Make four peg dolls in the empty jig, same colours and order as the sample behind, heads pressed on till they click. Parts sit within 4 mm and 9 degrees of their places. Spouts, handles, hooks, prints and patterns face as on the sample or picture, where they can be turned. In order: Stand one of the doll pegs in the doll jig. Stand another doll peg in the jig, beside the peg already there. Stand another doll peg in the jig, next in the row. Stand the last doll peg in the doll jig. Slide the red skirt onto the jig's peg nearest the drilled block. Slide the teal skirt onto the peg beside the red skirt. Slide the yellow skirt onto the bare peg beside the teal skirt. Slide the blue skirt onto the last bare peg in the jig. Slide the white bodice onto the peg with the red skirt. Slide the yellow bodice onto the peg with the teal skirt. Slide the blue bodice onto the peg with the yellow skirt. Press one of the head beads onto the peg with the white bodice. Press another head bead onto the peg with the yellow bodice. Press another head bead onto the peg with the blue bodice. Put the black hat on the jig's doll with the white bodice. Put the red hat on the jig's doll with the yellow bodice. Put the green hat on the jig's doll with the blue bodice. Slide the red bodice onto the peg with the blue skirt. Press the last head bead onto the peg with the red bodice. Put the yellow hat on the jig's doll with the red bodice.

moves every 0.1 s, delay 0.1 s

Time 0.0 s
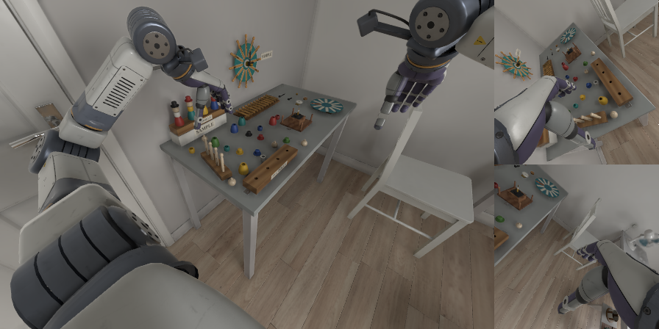C542 R581552351500600500565500576096t515488623i521606624m504606625r487607622l472604602e599526259 L478564370500600500435500424096t515512623i521394624m504394625r487393622l472396602e402568331 E540542

hold
R500498500 L500498500
R500492500e500492500 L500492500e500492500
R500484500e500484500 L500484500e500485500
R500476500e500477500 L500476500e500476500
R500471499e499474500 L500471500e499470500
R500471500e499473500 L500471500e499469500
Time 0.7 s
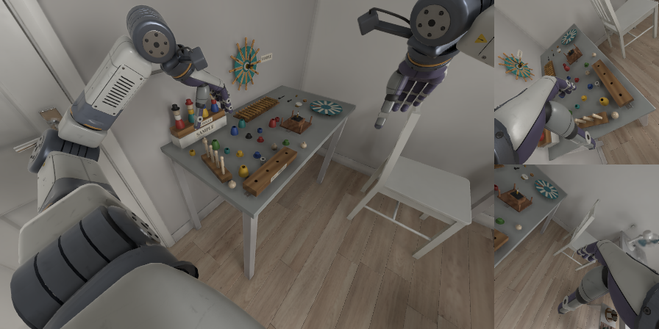C542 R581552351500600500565500576096t515488623i521606624m504606625r487607622l472604602e599524259 L478563370500600500435500424096t515512623i521394624m504394625r487393622l472396602e401565331 E540542

R500472500e499473500 L500472500e499472500
R500476500e500475500 L500476500e500476500
R500476500e500476500 L500476500e500476500
R500477500e500477500 L500478500e500478500
R500477500e500477500 L500477500e500478500
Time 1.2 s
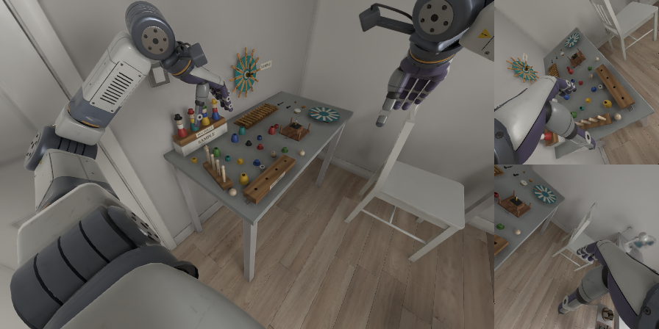C542 R581551351500600500565500576096t515488623i521606624m504606625r487607622l472604602e599524259 L478562370500600500435500424096t515512623i521394624m504394625r487393622l472396602e401564331 E540542

R500478500e500477500 L500478500e500478500
R500478500e500477500 L500477500e500477500
R500481500e501480500 L500481500e501482500
R500487500e502484500 L500487500e502489500
hold
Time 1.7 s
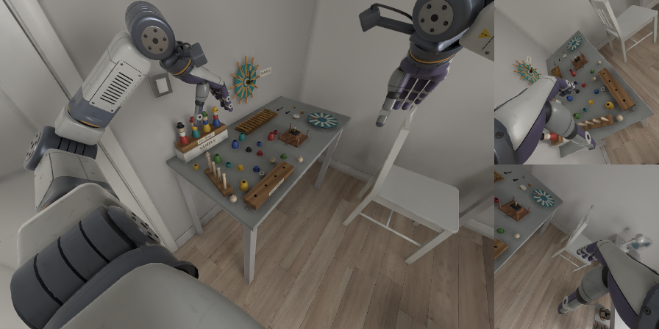C542 R581551351500600500565500576096t515488623i521606624m504606625r487607622l472604602e599525259 L478562370500600500435500424096t515512623i521394624m504394625r487393622l472396602e401565331 E540542

hold
hold
hold
hold
hold
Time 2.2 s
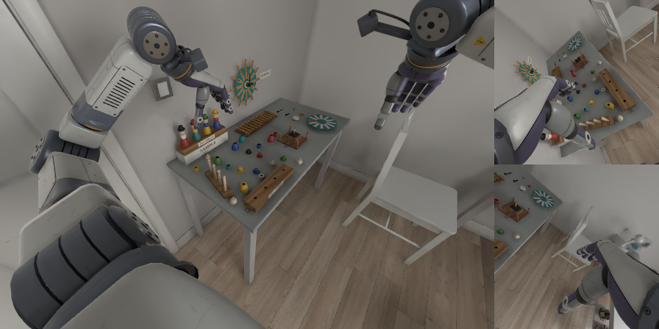C542 R581552351500600500565500576096t515488623i521606624m504606625r487607622l472604602e600526259 L478564370500600500435500424096t515512623i521394624m504394625r487393622l472396602e402568331 E540542

B500503496
B500509487
B500516476
B500523465
B499531456
B497538446
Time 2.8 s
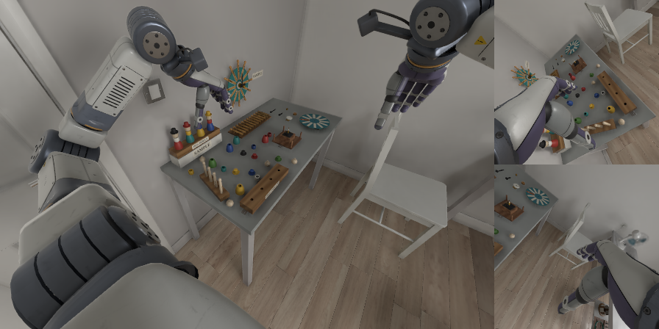C542 R581552351500600500565500576096t515488623i521606624m504606625r487607622l472604602e599526259 L478564370500600500435500424096t515512623i521394624m504394625r487393622l472396602e401567331 E540542

B495543439
B494549431
B491553426
B486557421
B482559417
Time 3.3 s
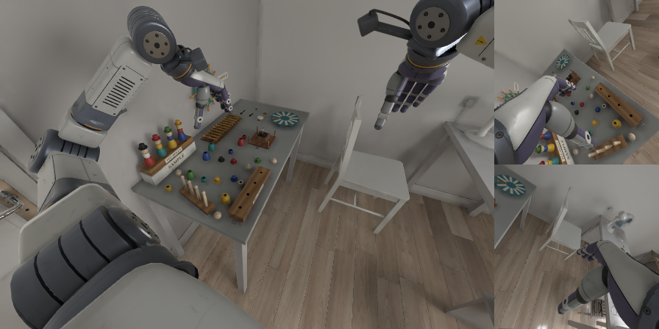C542 R581552351500600500565500576096t515488623i521606624m504606625r487607622l472604602e599526259 L478564370500600500435500424096t515512623i521394624m504394625r487393622l472396602e401567331 E540542

B479560415
B475559414
B472556415
B470553417
B468548420
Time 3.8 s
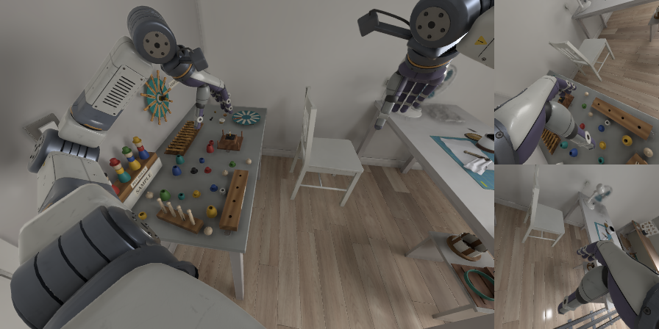C542 R581552351500600500565500576096t515488623i521606624m504606625r487607622l472604602e600526258 L478564370500600500435500424096t515512623i521394624m504394625r487393622l472396602e402567331 E540542

B467543426
R500499499 B468538432
B470532439
B474525446
B478520456
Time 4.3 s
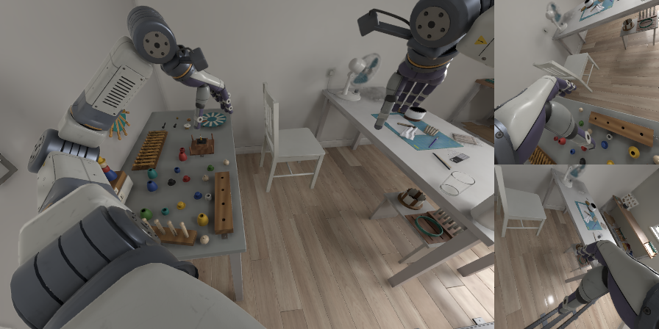C542 R581552351500600500565500576096t515488623i521606624m504606625r487607622l472604602e599526257 L478564370500600500435500424096t515512623i521394624m504394625r487393622l472396602e402567332 E540542

B482515465
B487510475
B493505486
hold
hold
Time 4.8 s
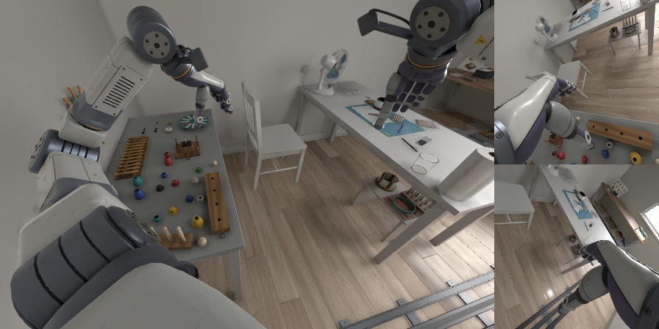C542 R581552351500600500565500576096t515488623i521606624m504606625r487607622l472604602e600526259 L478564370500600500435500424096t515512623i521394624m504394625r487393622l472396602e402567331 E540542

hold
hold
hold
E501500
E517503
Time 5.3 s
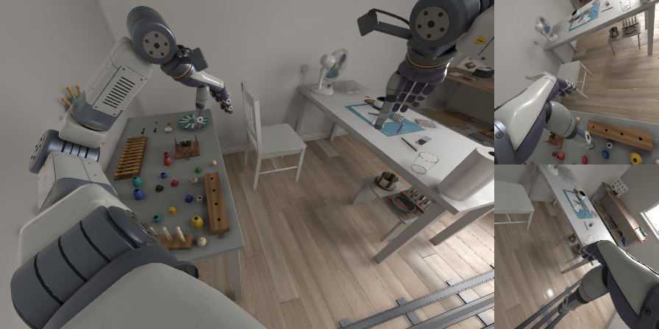C542 R581552351500600500565500576096t515488623i521606624m504606625r487607622l472604602e599525259 L478564370500600500435500424096t515512623i521394624m504394625r487393622l472396602e402567331 E540542

E545509
E578515
E599519
E602520
E581516
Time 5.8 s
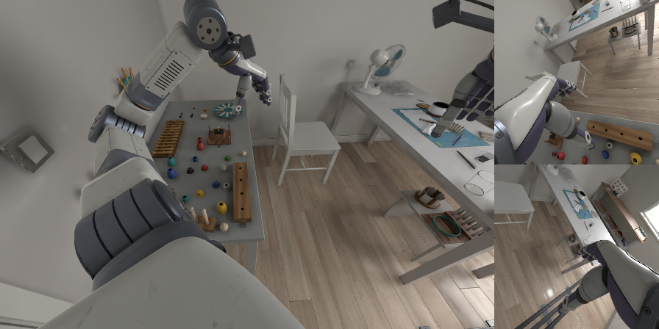C544 R607551328500600500581500558096t515488623i521606624m504606625r487607622l472604602e603525234 L512563372500600500419500442096t515512623i521394624m504394625r487393622l472396602e429567352 E554545

hold
hold
hold
hold
hold
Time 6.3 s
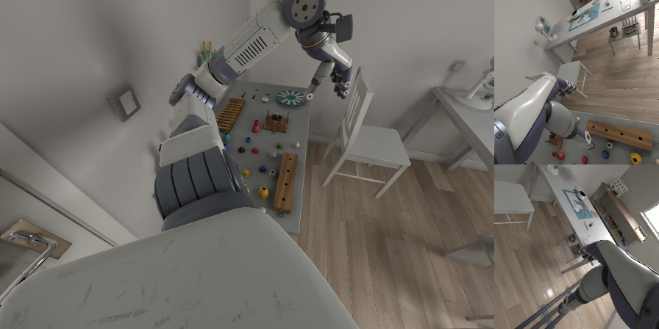C548 R630550296500600500594500534096t515488623i521606624m504606625r487607622l472604602e600524207 L551562364500600500406500466096t515512623i521394624m504394625r487393622l472396602e465566368 E570548

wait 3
Li501500500r500507501l500501500
Li502500500m501500500r500533498l502518507
Lm502500500r502561474l505549500
Li502500500r502555453l507562474
Lr504530452l505543455
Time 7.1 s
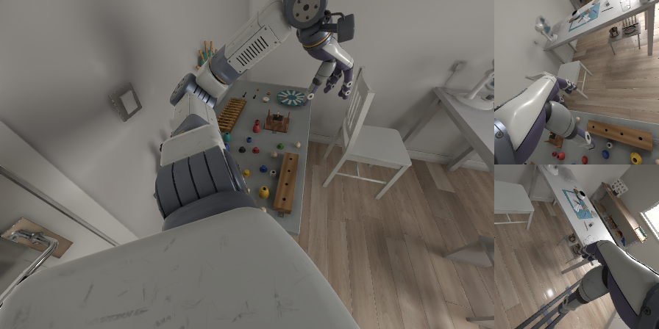C548 R630550296500600500594500533096t515488623i521606624m504606625r487607622l472604602e600524207 L551562363500600500406500467096t515512623i523395624m505394625r486444608l474432608e465566368 E571548

Lr502507473l503515461
Ll501500480
Lr500500494
L500501500l501500496
L500505499500502500500l500500498
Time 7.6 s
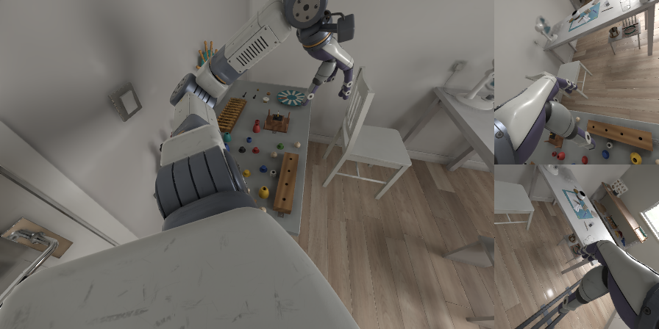C548 R630550296500600500594500533096t515488623i521606624m504606625r487607622l472604602e600524207 L551562363500600500406500467096t515512623i524395624m506394625r490460567l479461560e465566368 E571548

L500513496499505500500
L499523493499509500500e500526495
L496533491499512500500e497536490
L492541490499514500500e492544485
L486546489498515499500e489552478
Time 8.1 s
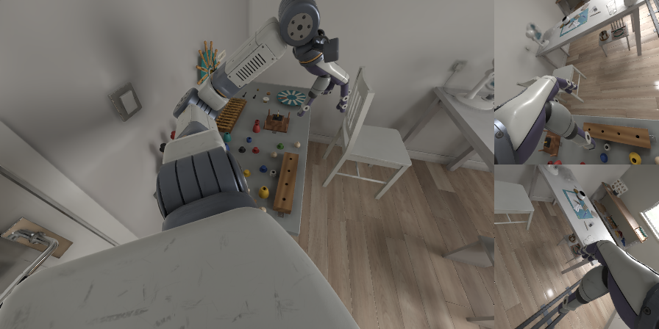C548 R630550296500600500594500533096t515488623i521606624m504606625r487607622l472604602e600524207 L550571361500600499402500478096t515512623i524395624m506394625r490460566l479461559e465575367 E571548

L480550489498514499500e482555471
L474550490499512499500e476553464
L469548491500509499500e471547459
L466545492501506500500e468540456
L465539493502504500500e469531456
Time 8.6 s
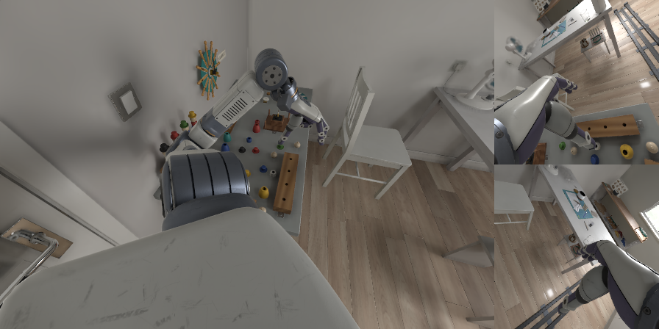C548 R630550296500600500594500533096t515488623i521606624m504606625r487607622l472604602e600524206 L539594356502600497400502498096t515512623i524395624m506394625r490460566l479461559e456599352 E571548

L467531494502503501500e472522461
L472524495502502502500e477515468
L481515497e485507479
L491508499e492503490
hold
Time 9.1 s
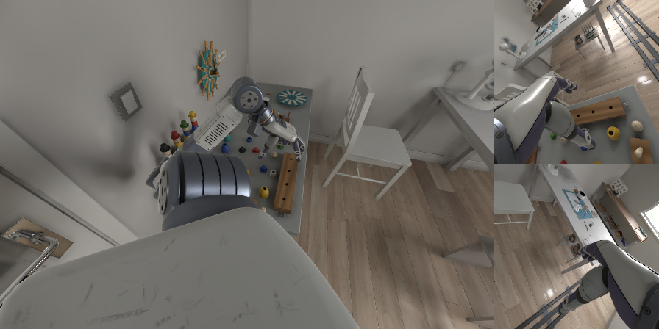C548 R630550296500600500594500533096t515488623i521606624m504606625r487607622l472604602e600524207 L526607354500600500400500501096t515512623i524395624m506394625r490460566l479461559e444610334 E571548

L500500500
hold
hold
L498499499t500494501i500509501m500507500
L497499498500499500500t500488501i500515501m500512500
L495499498t500487501i500514500m500512500
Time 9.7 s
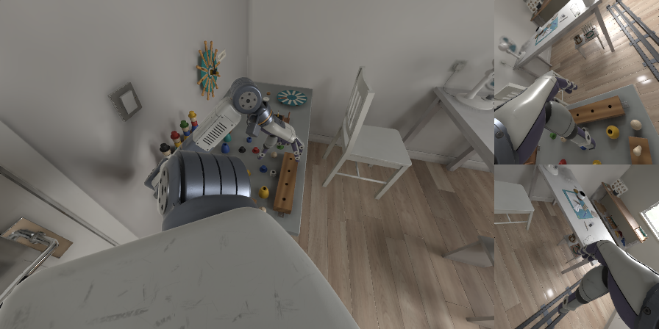C548 R630550296500600500594500533096t515488623i521606624m504606625r487607622l472604602e600524207 L526606354500600500400500501095t515509624i524400625m506398625r490460566l479461559e443610334 E571548

L494501498500499500500t500487500i500511500m500512500
L491504497500499500500t500488500i500512500m500512500
L488508495500498500500t500487500i500513500m500512500
L485512494500497500500t500487500i500512500m500512500
L483514493t500489500i500512500m500512500
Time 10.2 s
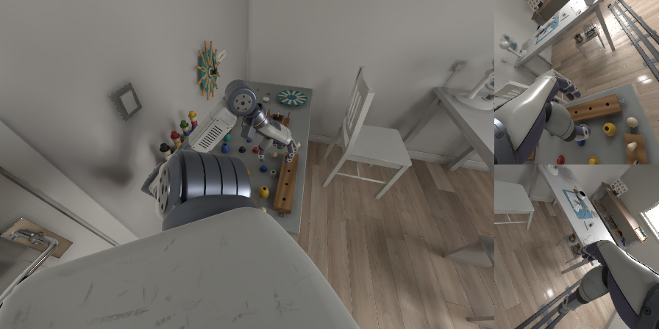C548 R630550296500600500594500533096t515488623i521606624m504606625r487607622l472604602e600524206 L522608352500600500400500499058t515490624i524420625m506416625r490460566l479461559e441612330 E571548

L482517493500498500500t500490500i500505500m500512500
L481519492500498500500t500492500i500505500m500505500
L480521492500497500500t500497500m500505500
L480521492t500497500
L480521492500498500500t500498499i500502499m500503499
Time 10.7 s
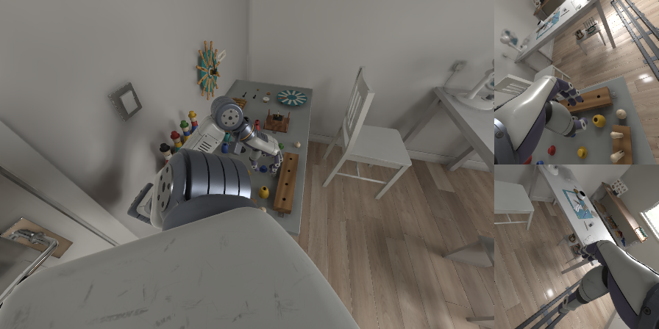C548 R630550296500600500594500533096t515488623i521606624m504606625r487607622l472604602e600524206 L514616349500600500400500495031t515476624i524431625m506429625r490460566l479461559e436616314 E571548

L482520493500498500500t500498500i500501500m500501500
L483519493500497500500t500496499i500502499m500502499
L486517495t501492498i499504499m500504499r500500498l500500498
L488515495500498501500t500501500i500499500m501500500r500499500l501500500
L490514496500498501500t500503501i500498501r500500501l500500501
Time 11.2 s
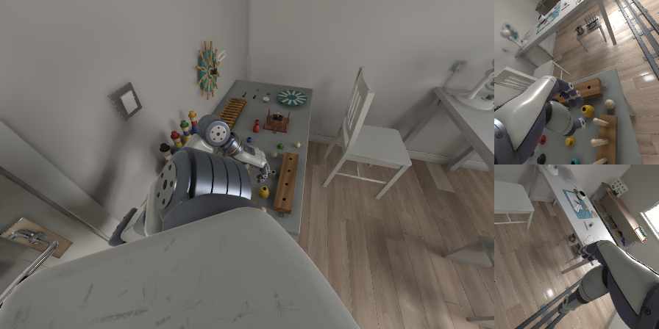C548 R630550296500600500594500533096t515488623i521606624m504606625r487607622l472604602e600524207 L505625346501600500400501491022t515471623i524434624m506434624r490460566l479461559e432618297 E571548

L492512497500498500500r500500501
L494509498
L496507498500499500500
L498506499
L499504500500499500500
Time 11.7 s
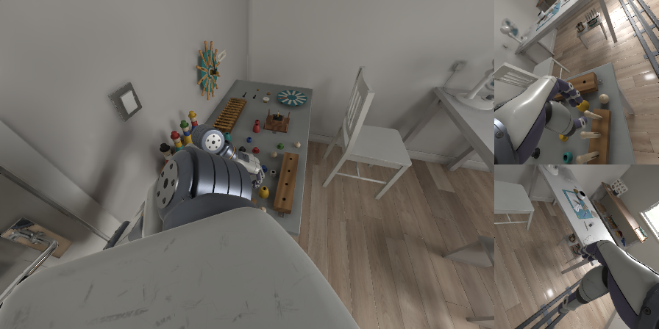C548 R630550296500600500594500533096t515488623i521606624m504606625r487607622l472604602e600524207 L502630344500600500401500489027t515474624i524432625m507433625r490460566l478461560e431618289 E571548

hold
hold
L500511499t500494500i500505500m500504500
L500522499
L500528499i500505500m500505500
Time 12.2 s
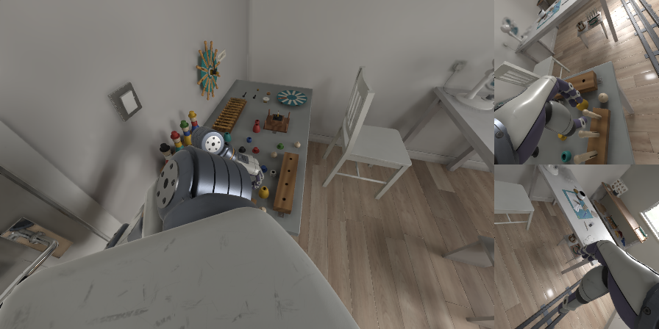C548 R630550296500600500594500533096t515488623i521606624m504606625r487607622l472604602e600524207 L501632344500600500401500488025t515473624i524433625m507433625r490460566l478461560e431618287 E571548

L500524500t500496500i500505500m500505500e507505486
L500518500t500496500i500505500m500505500
L500512500t500496500i500506500m500505500
Lt500496500i500506500m500505500
L500502500t500496500i500506500m500505500
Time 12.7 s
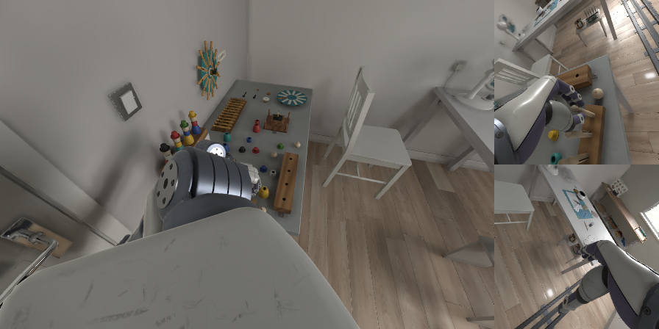C548 R630550296500600500594500533096t515488623i521606624m504606625r487607622l472604602e600523207 L501643344500600500401500488008t515465624i524443626m507442625r490460566l478461560e434620281 E571548

Lt499500500i500506500m499500500
Lt500495498i499502499m499501499l501500499
Lt501490497i499503498m499503498r500500497l501500498
Lt502487496i499503498m500505498l501500497
L500496500t501491497m500504498r500500497
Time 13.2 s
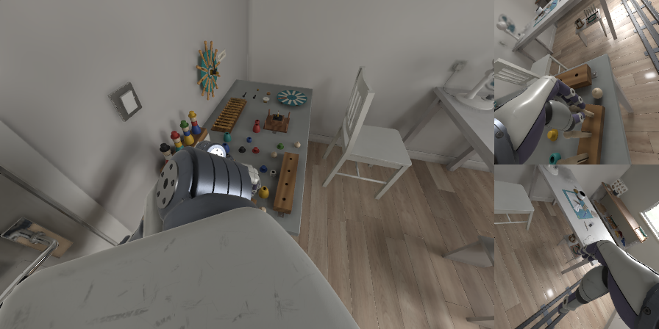C548 R630550296500600500594500533096t515488623i521606624m504606625r487607622l472604602e600524207 L501643344500600500401500488005t515464624i524446626m506443625r490460565l479461559e434620281 E571548

L500492500i499505498m500505498r500500497l500500497
L500485500r500500497
L503480500r500500497l500500498
L514478501m500505498r500500497l501499498e498499524
L528480502e497496537
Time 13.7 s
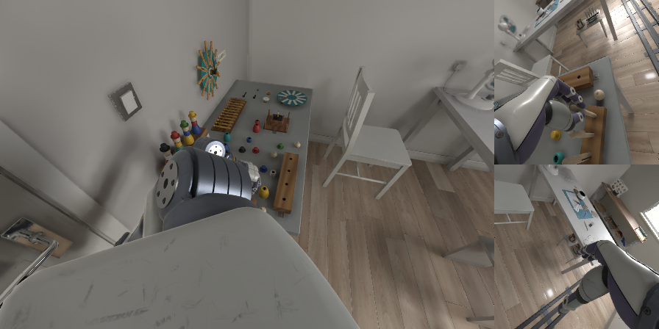C548 R630550296500600500594500533096t515488623i521606624m504606625r487607622l472604602e600524207 L502637344500600500401500488003t515463624i524446625m506443625r490460560l479460555e432619286 E571548

L542486502t501491497r500499498l500499498e505501546
L550491503e518507548
L554495503e530513546
L552498503r499499498l500499498e533512541
L545501502t501489497i498505498m499506497e530510533
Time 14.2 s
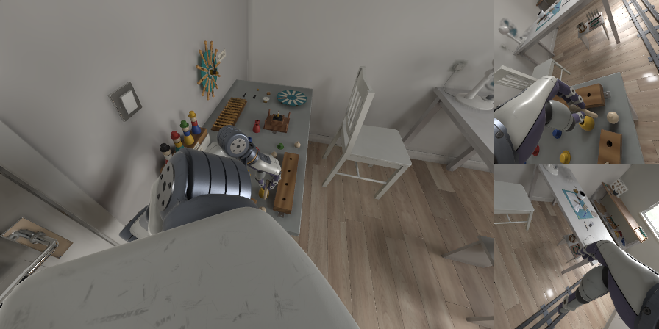C548 R630550296500600500594500533096t515488623i521606624m504606625r487607622l472604602e600524206 L520632345500600500401500488003t515463624i524446625m506443625r490459558l479459553e438621303 E571548

L535503501t501488496i498506498m499507497r500499499e525508523
L523504501r500498499
L514506500
hold
hold
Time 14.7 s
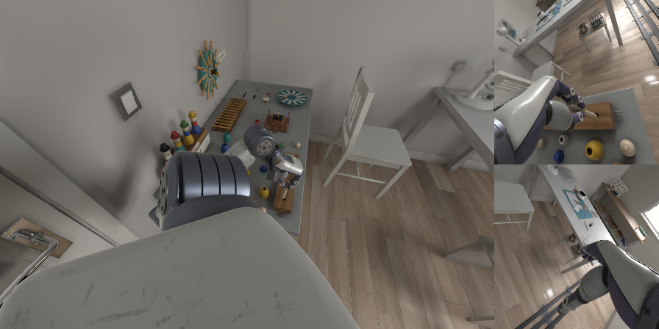C548 R630550296500600500594500533096t515488623i521606624m504606625r487607622l472604602e600524206 L536633346500600500401500488003t515463624i524446626m506444625r490457556l478458551e448625314 E571548

hold
hold
L499501499502500498500
L498501499503500496500
L498503499503500496500
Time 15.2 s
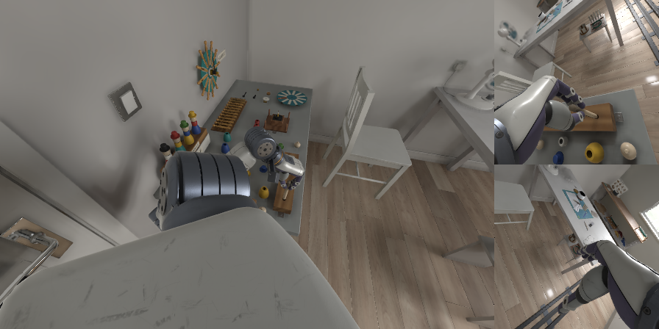C548 R630550296500600500594500533096t515488623i521606624m504606625r487607622l472604602e600523206 L536634345502600502401503488003t515463624i524446626m506444625r490457556l478458551e447625311 E571548

L498504500
L500505500
L500505500
L500505500
L500506500
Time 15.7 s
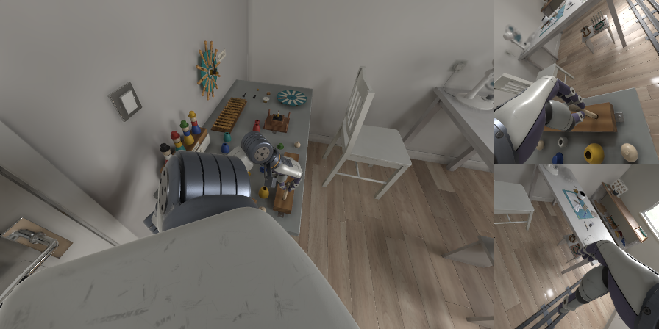C548 R630550296500600500594500533096t515488623i521606624m504606625r487607622l472604602e600524206 L536636345504600503401505488003t515463624i524446626m506444625r490457556l478458551e446625309 E571548

L500507500
L500507500
L500507500
L500506500
L500506500
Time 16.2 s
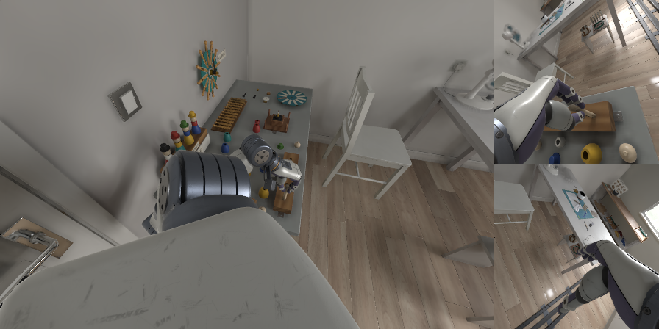C548 R630550296500600500594500533096t515488623i521606624m504606625r487607622l472604602e600524206 L536639346504600503401505488003t515463624i524446626m506444625r490457556l478458551e446625307 E571548

L500506500
L500507500
L500507500
L500506500
hold
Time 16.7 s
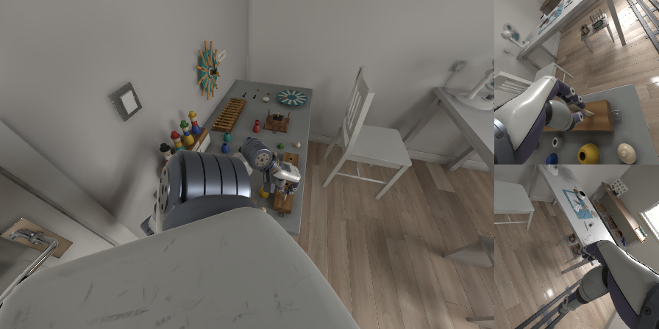C548 R630550296500600500594500533096t515488623i521606624m504606625r487607622l472604602e600524207 L536642346504600503401505488003t515463624i524446626m506444625r490457556l478458551e445626305 E571548

hold
hold
L500499500t500493498i499505498m500504498
L500497500t500498500i500501500m500501500
L500492500t500502500i500498500m500498500
L500487500t500503500i500496500m500496500
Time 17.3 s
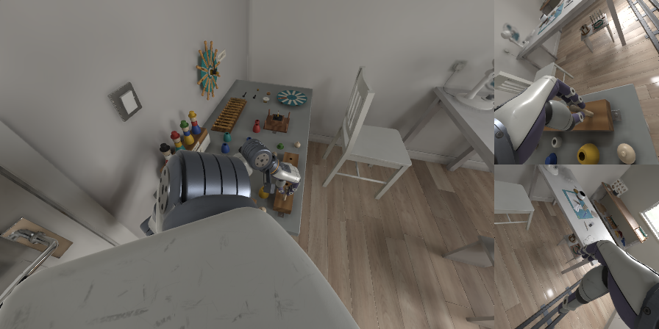C548 R630550296500600500594500533096t515488623i521606624m504606625r487607622l472604602e600524207 L536642346504600503401505488004t515464624i524446626m506443625r490457556l478458551e445626305 E571548

L498476500500500501500t500506500i500491500m500493500r500500501l500500501
L493468501499500501500t500511500i500486500m500488500r500502504l500502504e503496517
L476467503499500501500t500508500i500490500m500492500r500501504l500501503e492492509
L458473504499500501500m501496500r500502506l501502505e479488493
L443485504499500502500l500500503e467485477
